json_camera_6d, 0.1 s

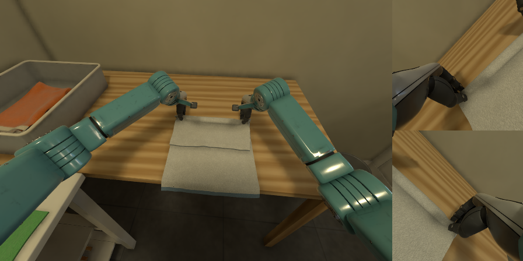R 186 -46 667, 0 66 75, 5 -75 66, 3, tips 17 34 124, 22 52 125, 5 51 125. L -57 -63 683, 0 66 75, -16 74 -65, 2, tips 17 -32 125, 22 -49 125, 2 -49 126. Base. Head 6 46. Camera 495, 0 -70 -72
{"right": {"position": [0.186, -0.046, 0.667], "rotation": [-0.999, -0.036, 0.031, 0.047, -0.752, 0.658], "gripper": 0.003, "thumb": [0.017, 0.034, 0.124], "index": [0.022, 0.052, 0.125], "middle": [0.005, 0.051, 0.125]}, "left": {"position": [-0.057, -0.063, 0.683], "rotation": [0.988, 0.113, -0.106, -0.155, 0.740, -0.654], "gripper": 0.002, "thumb": [0.017, -0.032, 0.125], "index": [0.022, -0.049, 0.125], "middle": [0.002, -0.049, 0.126]}, "base": [0.000, 0.000, 0.000], "head": [0.101, 0.800]}

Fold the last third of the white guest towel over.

{"right": {"position": [0.187, -0.054, 0.675], "rotation": [-0.999, -0.036, 0.031, 0.048, -0.753, 0.656], "gripper": 0.000, "thumb": [0.019, 0.063, 0.112], "index": [0.019, 0.033, 0.116], "middle": [0.005, 0.042, 0.120]}, "left": {"position": [-0.056, -0.071, 0.691], "rotation": [0.988, 0.114, -0.105, -0.155, 0.742, -0.652], "gripper": 0.000, "thumb": [0.018, -0.064, 0.112], "index": [0.018, -0.029, 0.115], "middle": [0.005, -0.039, 0.120]}, "base": [-0.010, 0.000, 0.000], "head": [0.100, 0.799]}
